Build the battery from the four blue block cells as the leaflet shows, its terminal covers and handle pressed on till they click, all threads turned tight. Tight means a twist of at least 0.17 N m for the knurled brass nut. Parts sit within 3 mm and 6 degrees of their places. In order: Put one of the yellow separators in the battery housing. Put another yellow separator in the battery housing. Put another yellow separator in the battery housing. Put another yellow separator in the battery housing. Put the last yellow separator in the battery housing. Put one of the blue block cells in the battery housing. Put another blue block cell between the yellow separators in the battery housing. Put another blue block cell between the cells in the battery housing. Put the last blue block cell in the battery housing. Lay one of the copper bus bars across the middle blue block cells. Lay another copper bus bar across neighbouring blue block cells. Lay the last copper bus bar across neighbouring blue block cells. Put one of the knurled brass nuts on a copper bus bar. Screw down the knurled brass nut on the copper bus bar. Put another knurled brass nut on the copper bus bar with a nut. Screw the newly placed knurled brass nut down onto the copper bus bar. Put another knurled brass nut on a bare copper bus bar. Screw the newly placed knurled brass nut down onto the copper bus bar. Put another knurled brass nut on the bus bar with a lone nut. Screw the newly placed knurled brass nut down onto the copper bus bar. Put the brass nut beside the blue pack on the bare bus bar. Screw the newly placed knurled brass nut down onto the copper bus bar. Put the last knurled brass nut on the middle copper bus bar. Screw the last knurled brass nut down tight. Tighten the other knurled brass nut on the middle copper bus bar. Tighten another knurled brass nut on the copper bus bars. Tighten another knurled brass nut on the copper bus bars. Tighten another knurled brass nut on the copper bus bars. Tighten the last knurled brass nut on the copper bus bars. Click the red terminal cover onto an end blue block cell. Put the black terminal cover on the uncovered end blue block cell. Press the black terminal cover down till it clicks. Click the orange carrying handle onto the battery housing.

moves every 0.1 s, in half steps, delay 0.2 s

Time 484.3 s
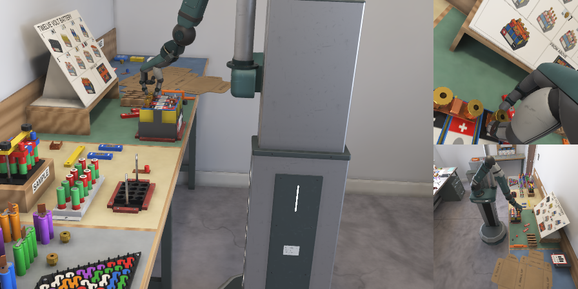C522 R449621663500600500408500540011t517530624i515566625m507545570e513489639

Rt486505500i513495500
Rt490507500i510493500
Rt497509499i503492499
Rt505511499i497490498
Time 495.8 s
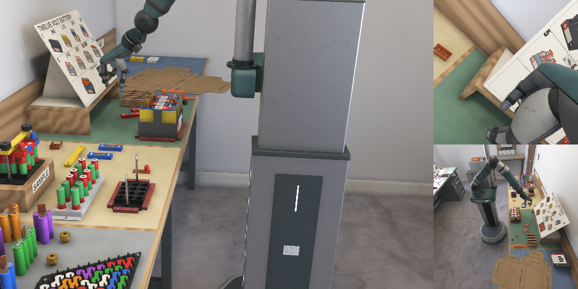C522 R417610647501600509401500511017t515525624i515569625m507544574e505494630

R409490410507474501500
R412490407507474501500
R419490405507474501500
R424490405506476503500
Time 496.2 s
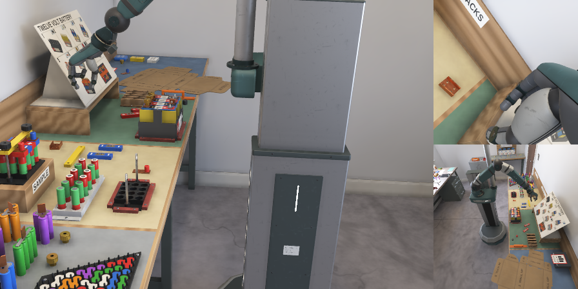C522 R397608630499599514400500491017t515525624i515569625m507544574e496503623

R434492409506478503500
R446492423504482504500
R461494439503486503500
R474496457501490501500
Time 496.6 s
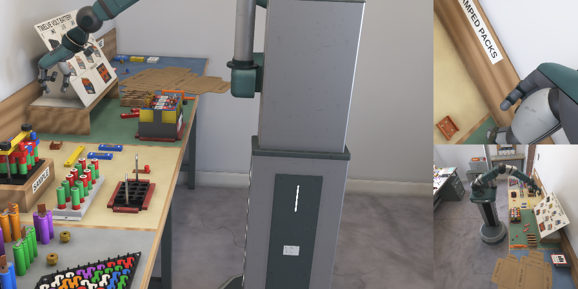C522 R381606611496598518403501474017t515525624i515569625m507544574e489514615

R483498474501494501500
hold
hold
R503498500
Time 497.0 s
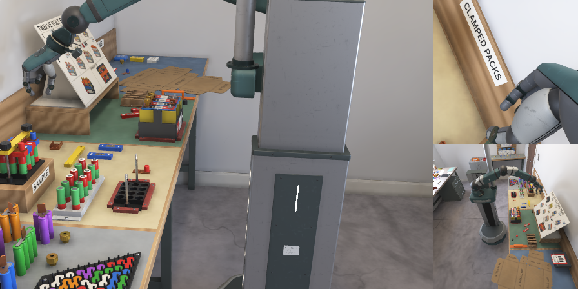C522 R374605602494598520406501467017t515525624i515569625m507544574e486521611

hold
B497500500
R500500500 B486500500
B472500500
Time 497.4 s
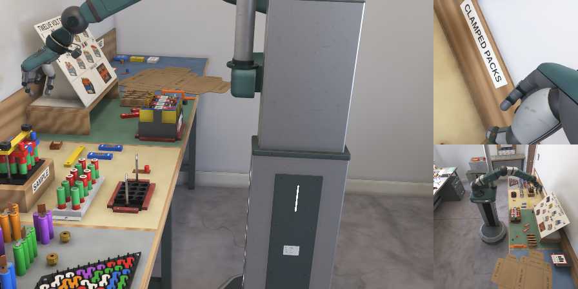C522 R374605601493598520406500466017t515525624i515569625m507544574e486521610

B465500500
B470500500
hold
B497500506
